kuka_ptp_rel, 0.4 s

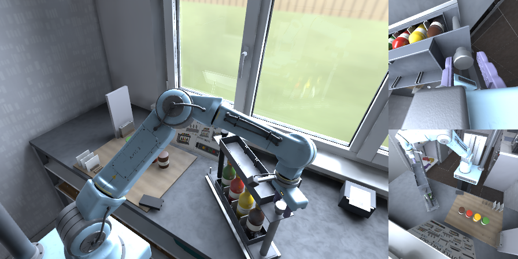R joints 14 47 -63 84 14 90 -64, 424 -422 313, -3 0 -100, -67 -74 3, 41. Torso joints 588. Base. Camera -81 -438 886, 69 43 -58, 54 -84 1

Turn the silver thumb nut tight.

PTP_REL {A1 5.32, A2 -8.37, A3 13.93, A4 4.62, A5 -6.99, A6 -11.28, A7 -39.76}
